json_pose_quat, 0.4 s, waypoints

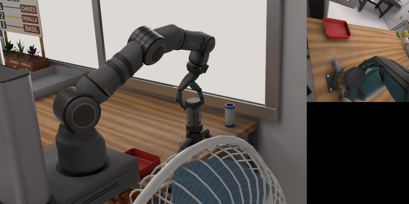R 559 3 933, 17 -28 -95, -46 83 -33, 51, tips 14 8 104, 18 72 105, 3 71 105. Base. Camera -651 -939 1528, 68 64 -35, 66 -75 -7
{"arm": {"position": [0.559, 0.003, 0.933], "rotation": [0.048, -0.248, 0.955, -0.158], "gripper": 0.051, "thumb": [0.014, 0.008, 0.104], "index": [0.018, 0.072, 0.105], "middle": [0.003, 0.071, 0.105]}, "base": [0.000, 0.000, 0.000]}

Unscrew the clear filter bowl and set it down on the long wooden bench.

{"arm": {"position": [0.559, 0.003, 0.939], "rotation": [0.124, -0.704, 0.689, -0.118], "gripper": 0.036, "thumb": [0.014, 0.033, 0.100], "index": [0.017, 0.055, 0.103], "middle": [0.004, 0.060, 0.103]}}
